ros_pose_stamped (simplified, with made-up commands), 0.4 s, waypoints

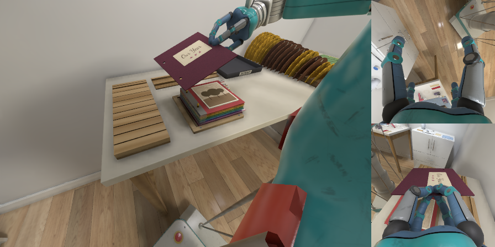R 351 -383 156, 21 92 -33, 76 -37 -54, 1, tips 0 -6 122, 7 0 123, 0 8 122, -7 0 123. L 344 467 347, 0 1 -100, 0 -100 -1, 126, tips 0 73 123, 73 0 123, 0 -73 123, -73 0 123. Base. Head -45 46. Camera 133 -57 247, 49 -49 -72, -71 -71 0
right_pose: {position: {x: 0.3511, y: -0.3828, z: 0.1561}, orientation: {x: -0.760, y: -0.293, z: -0.326, w: 0.480}}
right_gripper: {position: 0.0006}
right_thumb: {thumb_x: 0.0000, thumb_y: -0.0064, thumb_z: 0.1220}
right_index: {index_x: 0.0070, index_y: 0.0000, index_z: 0.1228}
right_middle: {middle_x: 0.0000, middle_y: 0.0076, middle_z: 0.1223}
right_ring: {ring_x: -0.0071, ring_y: 0.0000, ring_z: 0.1227}
left_pose: {position: {x: 0.3435, y: 0.4668, z: 0.3466}, orientation: {x: -1.000, y: -0.001, z: 0.002, w: 0.004}}
left_gripper: {position: 0.1261}
left_thumb: {thumb_x: 0.0000, thumb_y: 0.0727, thumb_z: 0.1231}
left_index: {index_x: 0.0728, index_y: 0.0000, index_z: 0.1231}
left_middle: {middle_x: 0.0000, middle_y: -0.0728, middle_z: 0.1231}
left_ring: {ring_x: -0.0728, ring_y: 0.0000, ring_z: 0.1231}
base: {forward: 0.0000, left: 0.0000, turn_left: 0.000}
head: {pan: -0.786, tilt: 0.802}

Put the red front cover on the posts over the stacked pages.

right_pose: {position: {x: 0.2976, y: -0.4205, z: 0.0948}, orientation: {x: -0.741, y: -0.164, z: -0.363, w: 0.540}}
right_gripper: {position: 0.0000}
right_thumb: {thumb_x: 0.0010, thumb_y: 0.0216, thumb_z: 0.0980}
right_index: {index_x: -0.0310, index_y: 0.0010, index_z: 0.0828}
right_middle: {middle_x: 0.0010, middle_y: -0.0284, middle_z: 0.0853}
right_ring: {ring_x: 0.0319, ring_y: 0.0010, ring_z: 0.0827}
left_pose: {position: {x: 0.3433, y: 0.4668, z: 0.3468}, orientation: {x: -1.000, y: -0.001, z: 0.001, w: 0.004}}
base: {forward: -0.0001, left: -0.0001, turn_left: 0.000}
head: {pan: -0.784, tilt: 0.801}
